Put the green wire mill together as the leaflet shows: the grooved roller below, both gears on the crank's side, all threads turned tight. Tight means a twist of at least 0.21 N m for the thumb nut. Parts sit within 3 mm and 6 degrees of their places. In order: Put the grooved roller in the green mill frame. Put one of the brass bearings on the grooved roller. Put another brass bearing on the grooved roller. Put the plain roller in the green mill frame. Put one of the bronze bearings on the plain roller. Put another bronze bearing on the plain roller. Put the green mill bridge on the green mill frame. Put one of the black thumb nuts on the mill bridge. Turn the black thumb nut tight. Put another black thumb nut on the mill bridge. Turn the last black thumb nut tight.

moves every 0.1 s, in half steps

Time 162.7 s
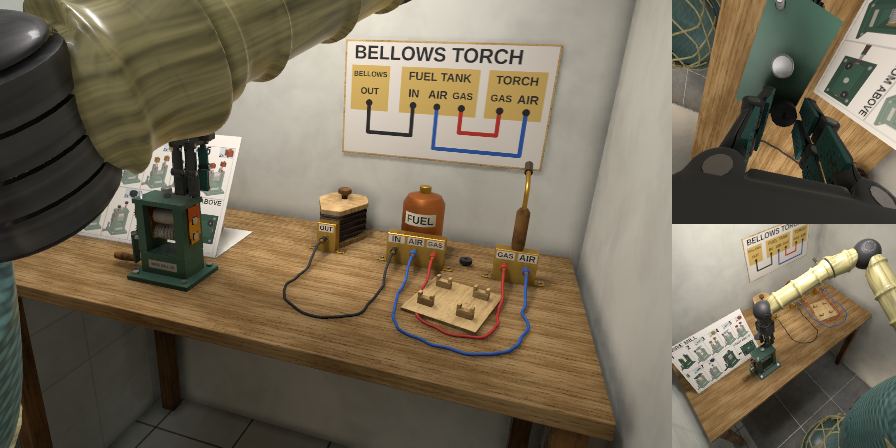C520 R428569493500600500519500598034e520474424

R500500500500394500500
R498500499500396500500
R498500499501396498500
R498500499500398500500
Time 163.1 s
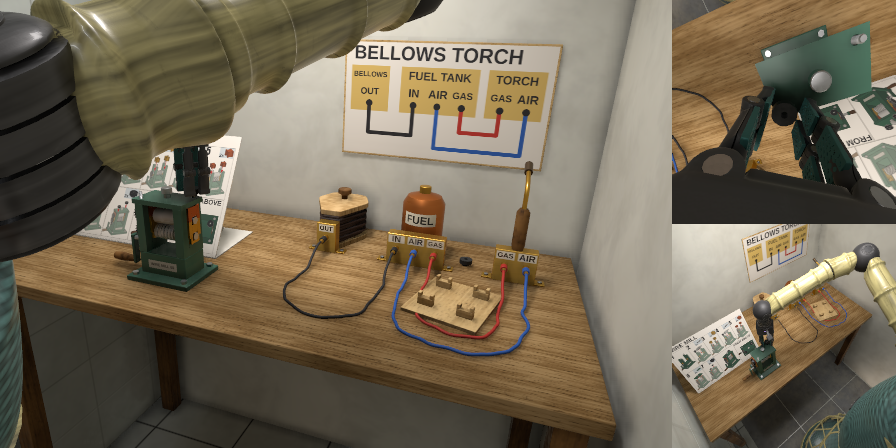C520 R428569493500600500443500582034e522479424

R498500499500400500500
R500500500500400500500
R500500500500400500500
R500500500500400500500e508526502
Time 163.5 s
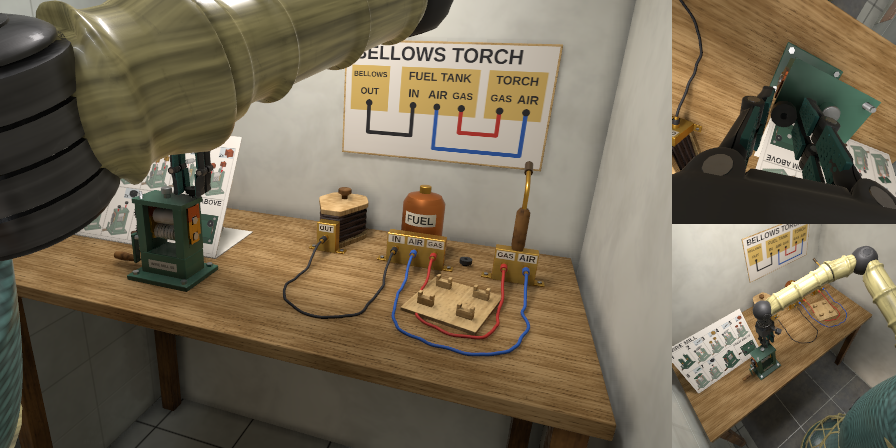C520 R428569493500600500400500510034e524483425

R500500500500400500500
R500502500500416500500
R497500501501438498500
R497498501501452498500
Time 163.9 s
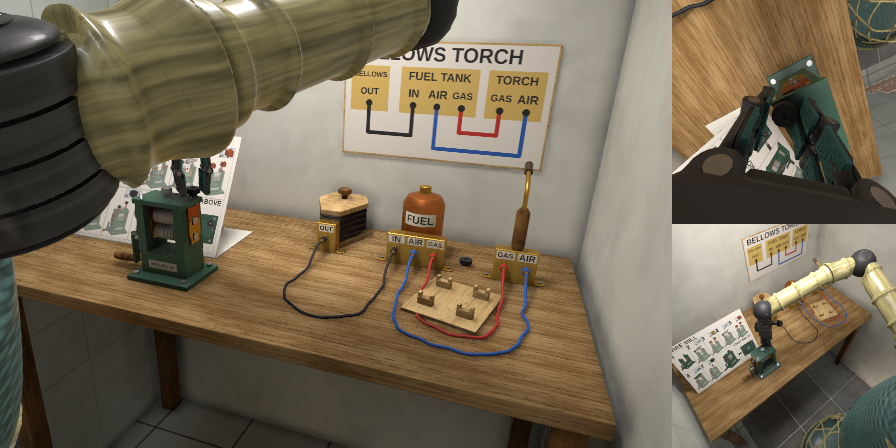C520 R428569493500600500414500450034e525487425

R498500499500458500500
R500500500500472500500
hold
hold
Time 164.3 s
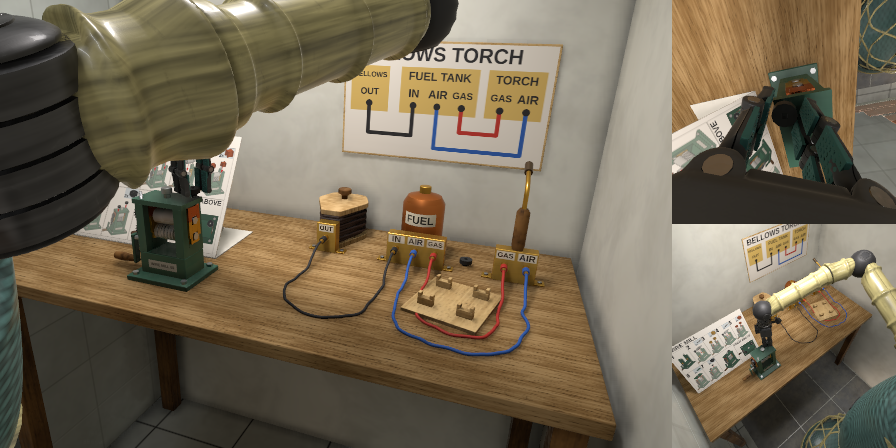C520 R428569493500600500426500432034e525488425

R498500499500524500485
R500500500500550500500
R500500500500574500500
R500500500500592500500e499490497
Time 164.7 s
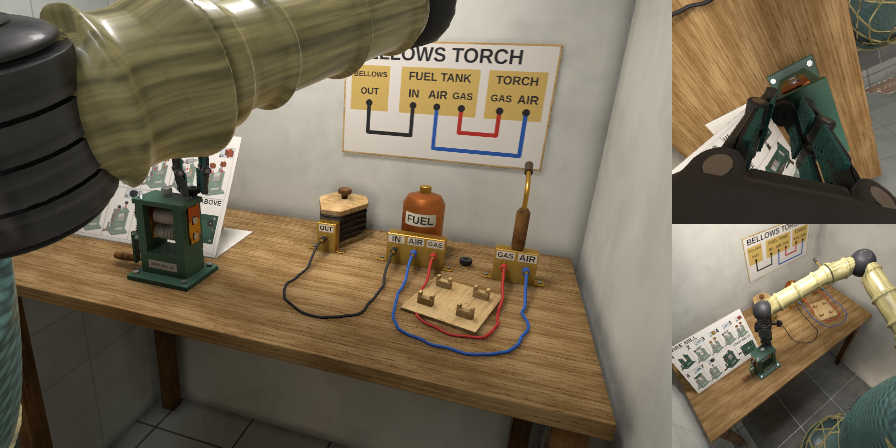C520 R428569493500600500408500461027e524486425

R500500500500598500500
R500500500500600500500
R500500500500600500500
R498500499500600500500
